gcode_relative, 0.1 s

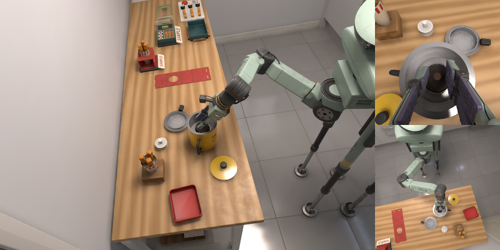R 783 138 134, 57 -4 -82, -6 -100 0, 31. Base. Camera 688 785 976, 14 -59 -79, -99 -8 -12

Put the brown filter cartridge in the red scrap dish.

G91 G1 X0.1 Y0.1 Z-1.0
